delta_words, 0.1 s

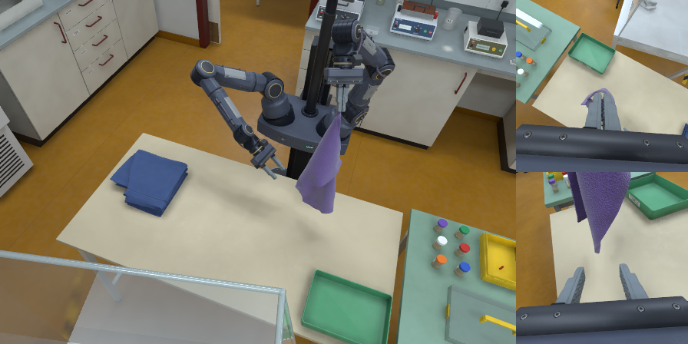R 143 1206 991, 69 55 -46, -59 6 -81, 50. L 297 739 878, 4 83 -55, -100 -1 -9, 2. Base. Camera 1410, 4 77 63, 100 -5 0

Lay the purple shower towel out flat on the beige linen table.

R right 13 down 8 near 5 tipnear 4 cw 2 tipright 3 L left 5 near 2 tipaway 1 ccw 6 close 2 B500500500
